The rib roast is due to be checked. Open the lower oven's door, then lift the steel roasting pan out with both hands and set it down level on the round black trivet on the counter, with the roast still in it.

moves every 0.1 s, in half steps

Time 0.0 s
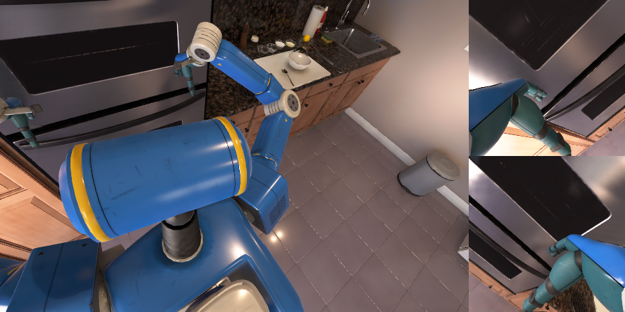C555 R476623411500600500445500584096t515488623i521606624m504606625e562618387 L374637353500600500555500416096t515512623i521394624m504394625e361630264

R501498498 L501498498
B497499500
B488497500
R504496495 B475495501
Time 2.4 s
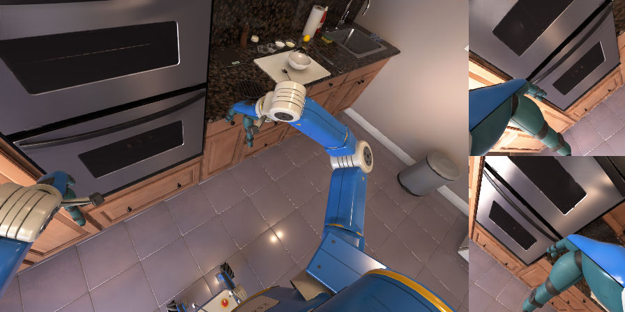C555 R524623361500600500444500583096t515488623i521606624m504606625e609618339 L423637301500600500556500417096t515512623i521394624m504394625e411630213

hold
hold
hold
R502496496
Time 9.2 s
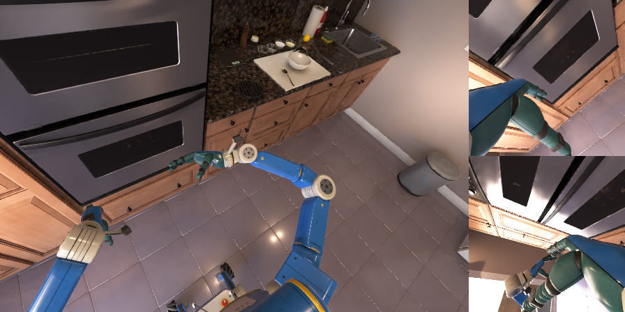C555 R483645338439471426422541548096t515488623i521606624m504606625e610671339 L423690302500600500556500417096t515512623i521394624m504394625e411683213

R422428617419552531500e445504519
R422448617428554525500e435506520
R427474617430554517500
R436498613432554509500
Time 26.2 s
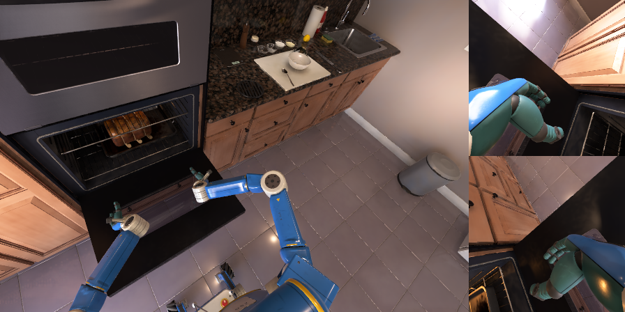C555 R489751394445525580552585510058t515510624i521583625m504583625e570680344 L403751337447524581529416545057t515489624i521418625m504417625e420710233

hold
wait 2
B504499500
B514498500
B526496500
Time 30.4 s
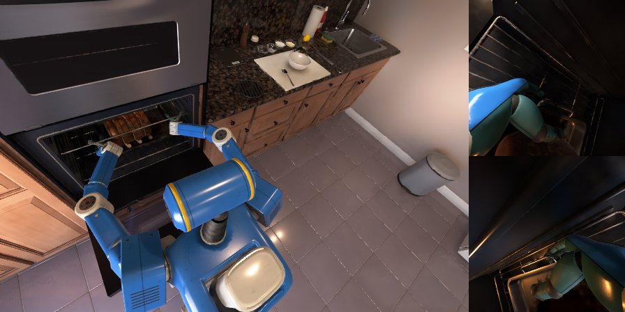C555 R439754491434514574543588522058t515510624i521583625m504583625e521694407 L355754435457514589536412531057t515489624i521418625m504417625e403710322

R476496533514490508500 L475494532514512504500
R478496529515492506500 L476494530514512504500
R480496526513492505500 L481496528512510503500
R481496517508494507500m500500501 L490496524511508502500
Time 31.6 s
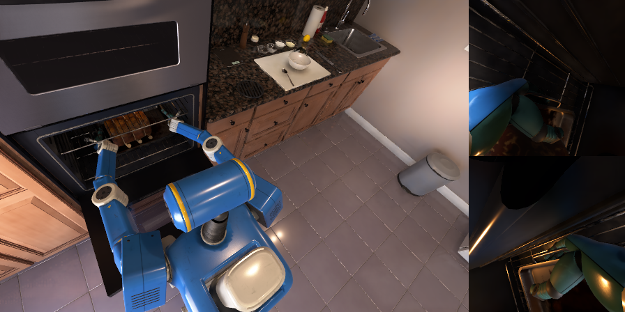C555 R432753498427504569534589531058t515510624i521583626m505584626e511703400 L350753443464504593541411519058t515489624i521417625m505416625e413709332

Ri500499499m499498499
Lm498502500
Rm498498499 Lt502485500
Ri500499500 Lt501480501
Rm498497499 Lt503469494
Lt505466487
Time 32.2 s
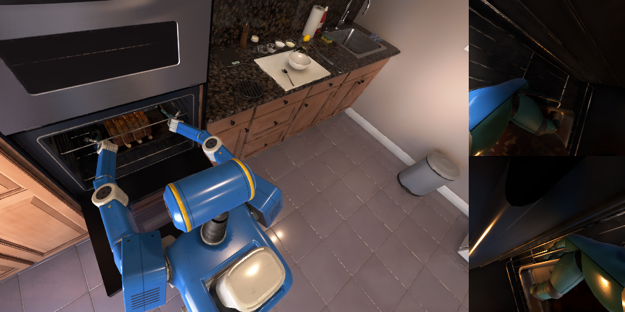C555 R432753498428504569534589531058t515510624i521583625m504585625e510703400 L350753443464504593541411519038t517469624i521417625m504416625e413709332

Rm498496500 Lt506467484
Lt506472480
Ri500498501m498495500 Lt505476479
Lt504481481
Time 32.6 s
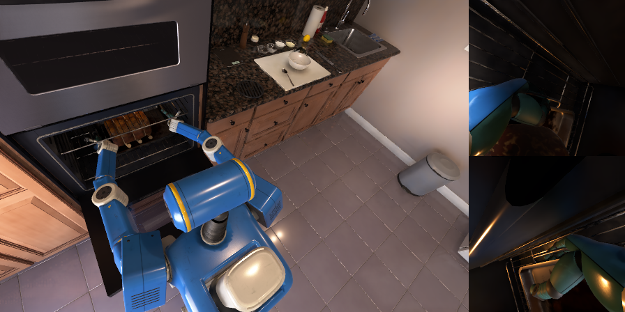C555 R432753498428504569534589531058t515510624i521583625m504584625e510703400 L350753443464504593541411519001t524432603i521417625m504416625e413709332

Lt503485483
Lt502486485m499504500
Rm499495499 Li500503500m499505500
L511498502502500497500t496487487m499506500
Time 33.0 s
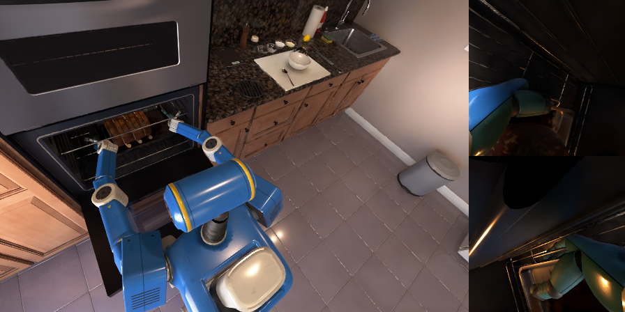C555 R432753498428503569534589531058t515510624i521583626m504584626e510703400 L351752444465503594542411519000t530429601i521415625m504414625e413709332

Rm499494499
Li500504501m499507500
Rt501508500
Rt502520501
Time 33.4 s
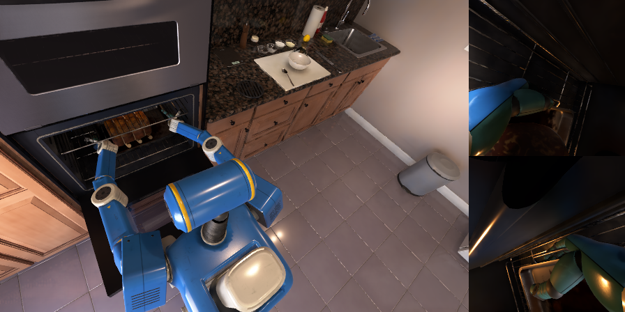C555 R432753498428503569534589531056t515512624i521583626m504584625e510703400 L351752444465503594542411518000t530429602i522414625m504414625e413709332

Rt502525499
Rt504533491
Rt505533486
Rt506531482
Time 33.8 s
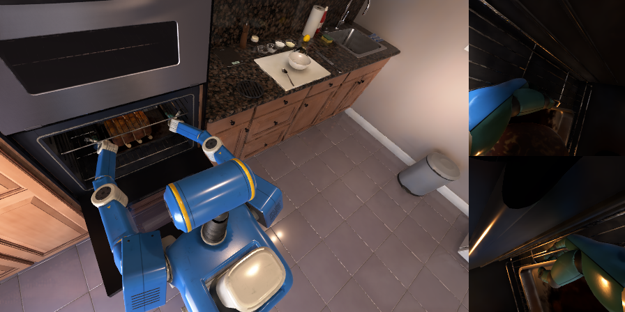C555 R432753498428503569534589531026t519543620i521583626m504584625e510703400 L351752444465503594542411518000t530429602i522415626m504414626e413709332

Rt506527478
Rt505522479
Rt504517482
Rt503516483
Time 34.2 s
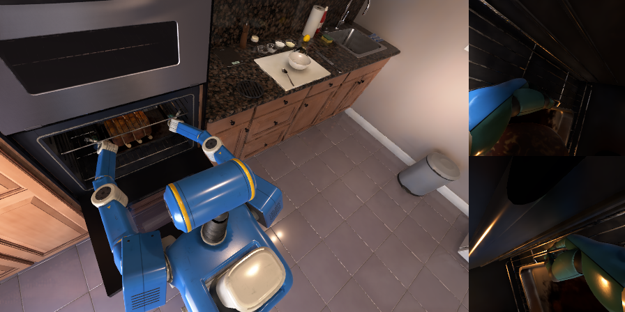C555 R432753498427503569534589531000t524569603i521583626m504585625e510703400 L351752444465503594542411518000t530429602i522414626m504414626e413709332

Rt503515484
Rt500514484i499496500m498492499
hold
Rt494513486m499491499
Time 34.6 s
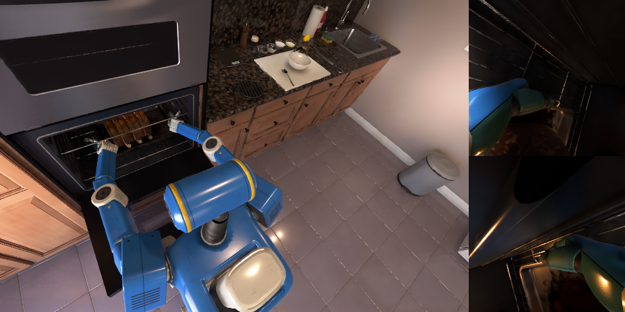C555 R432753498427503568534589532000t531571602i521585626m504586625e510703400 L351752444465503594542411518000t530429602i522414626m504413626e413709332

R493496489498502503500 L511496502502498497500
R493490489501502505500 L511490502505498499500
R494480487505502507500 L512480500509498501500
R496468486507500511500 L513468498512498503500
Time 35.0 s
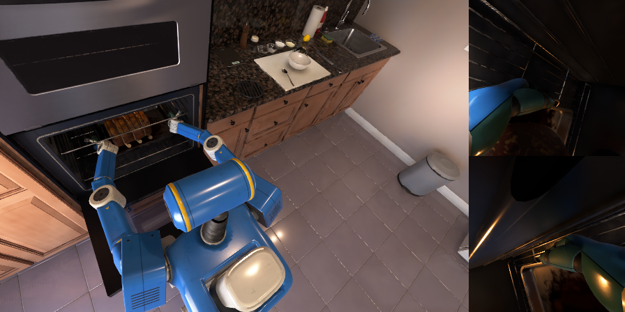C555 R432752498427501569533588534000t531572601i520586625m504586625e512702401 L351752443465501594543411517000t530428601i521414626m504413626e411710330

R498458483509500512500 L514458496514498504500
R501450478511502513500i501493500 L517450491515498506500
R509446468510502511500t496509490i502490501m499489499 L524444482515498506500t496491489i501509500
R517442454508502509500t496509490i502491501m499489499e541466524 L535438467512498507500t496491490i502509501
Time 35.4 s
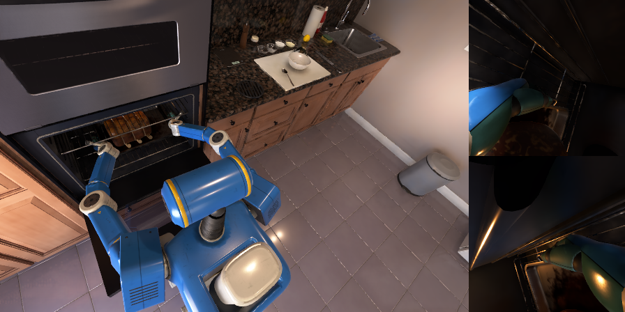C555 R433750497427493568528588539000t530576598i518591625m504588625e520699406 L351751442464493593545412511000t529424598i519408625m504412626e404712323

R530442441508502507500e550460525 L548436454
R537444429 L555438442507498504500
R545450419t496507491 L562444434
R549456413 L566450427
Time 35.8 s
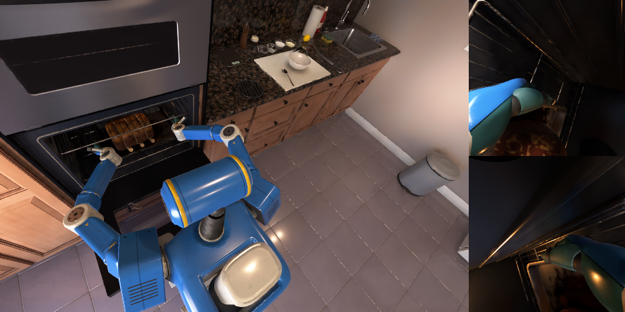C555 R438746489428490568526587541000t530577597i517593625m504589626e533692411 L357747434465490593547412508000t529423597i518406625m504411626e395714309

R552460407 L570452423
R551460405504502505500 L572454419
R553460401 L573454418
R552462398 L573456415
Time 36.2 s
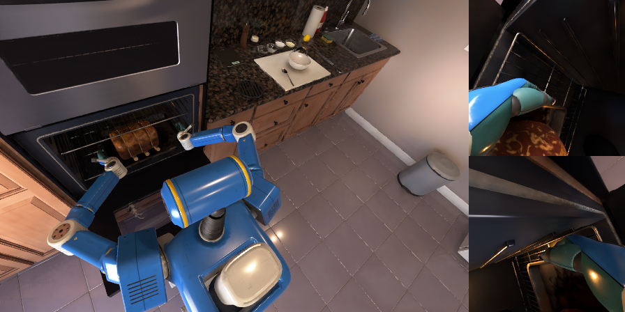C555 R450745471428490568526587541000t530577596i517593625m504589626e547688413 L368746416465490593547412508000t529423596i518406625m504411626e389715294

R551462400 L573456418
R551464400 L573456418
R552464403 L573456418
R551464400 L573458418e494506455
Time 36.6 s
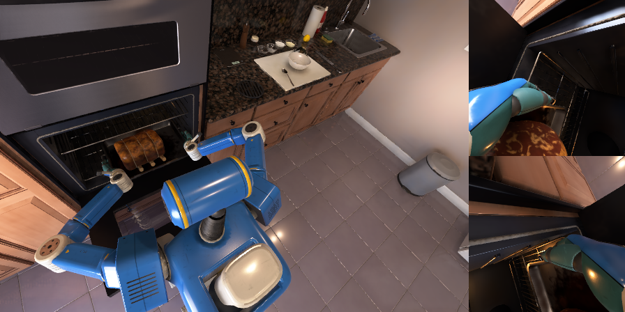C555 R460744457428490568527587541000t530577596i517593625m504589626e558686413 L378745402465490593547412508000t529423596i518406625m504411626e386715282

R547464407 L569458425
R538466418e516492500 L561460436
R527468434 L552460451
R518470450 L541464466
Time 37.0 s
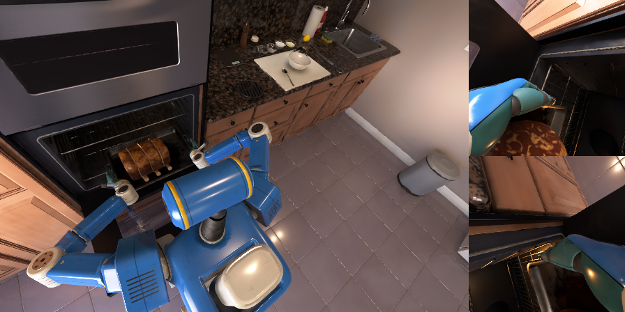C555 R470743441428490568527587541000t530577596i517593625m504589626e564685412 L389743387465490593547412508000t529422596i518405625m504411626e385716273

R507472465 L530466480
R500474477
hold
hold
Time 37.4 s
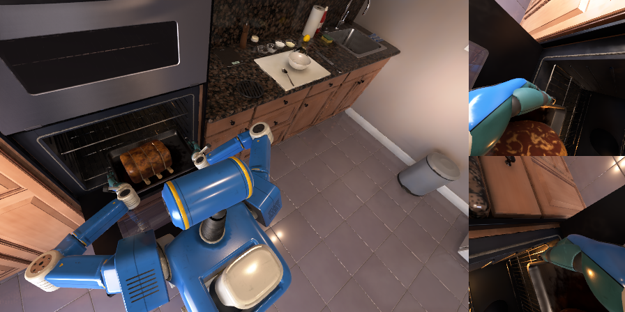C555 R472743438428490568527587541000t530577596i517593625m504589626e565685412 L391743384465490593547412508000t529422596i518405625m504410626e385716271

R491472488 B499500500
B492500500
B479500500
B464500500
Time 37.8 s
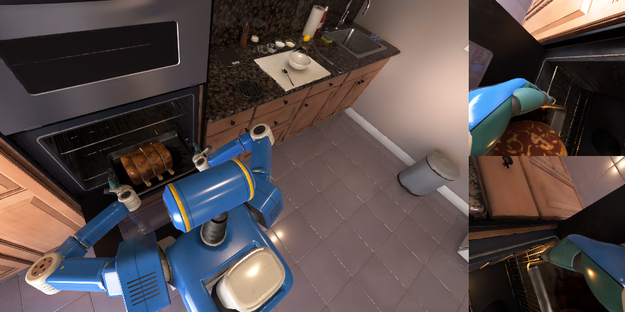C555 R474744436428490568527587541000t530577596i517593625m504589626e567685409 L392744382465490593547412508000t529422596i518405625m504410626e387716268

B452500500
B443500499
B438500499
B437500499
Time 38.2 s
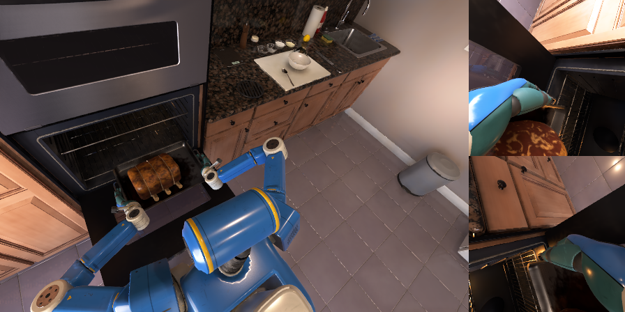C555 R489743414428489568527587541000t530578596i517593625m504589626e580685391 L407743360465489593547412508000t529422596i518405625m504410626e399716250

B443500500
B452500500
L512468507 B465500500
B480500500
